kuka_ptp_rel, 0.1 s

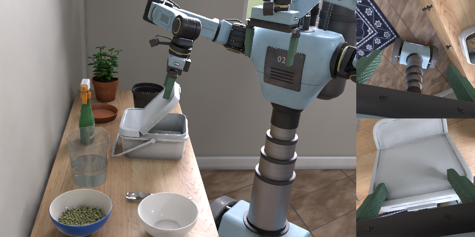R joints 113 49 -102 114 -86 95 -66, 425 -247 223, 14 -19 -97, -78 -63 1, 102. L joints 131 20 -100 80 127 -102 60, 421 86 406, 0 0 -100, 0 -100 0, 110. Torso joints 235. Camera 1393 537 678, -73 -55 -41, -62 78 6

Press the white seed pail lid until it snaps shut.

R: PTP_REL {A1 -1.30, A2 0.26, A3 -1.01, A4 0.17, A5 1.55, A6 -2.86, A7 -0.08}
L: PTP_REL {A1 0.04, A2 -0.05, A3 0.02, A4 -0.09, A5 0.03, A6 -0.07, A7 -0.01}
